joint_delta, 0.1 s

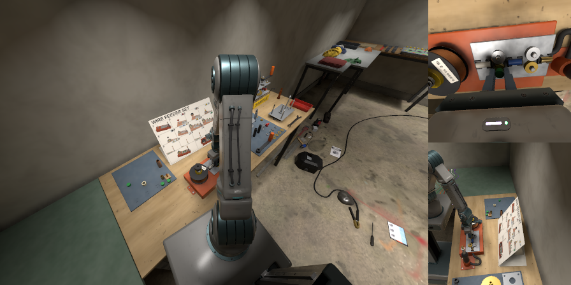R joints 31 27 4 133 -6 20 -32, 382 -165 86, 0 0 -100, 18 -98 0, 19. Torso joints 594. Base. Camera -10 108 765, 57 -36 -73, -54 -84 0

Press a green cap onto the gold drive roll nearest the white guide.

R497510497500498490502489 B500500500
